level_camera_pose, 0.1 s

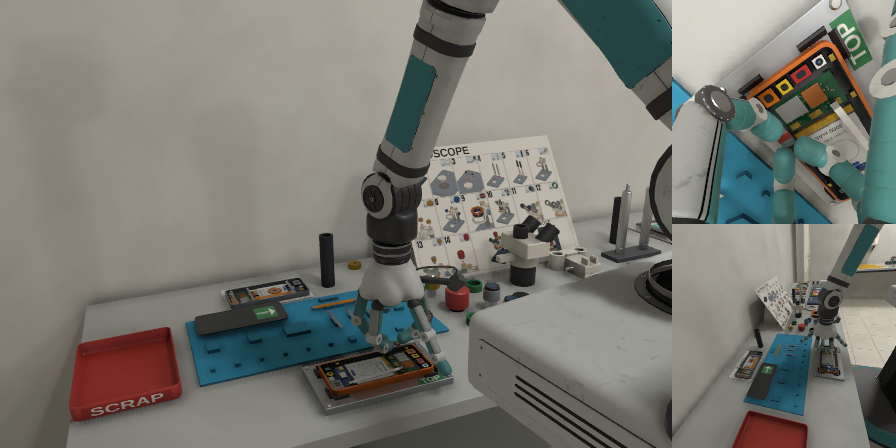R 74 465 803, 1 100 1, -94 1 -33, 15, tips 0 -15 133, 105 -34 136, 10 13 133, -9 13 133, -106 -34 135. Base. Camera 501, -1 31 95, 100 4 0
R519616451501600501406501467015t500500500i500500500m500500500r500500500l500500500 B500500500

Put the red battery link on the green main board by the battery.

R518618444500600500406500467012t500501499i504499496m499499499r501499499l499499499
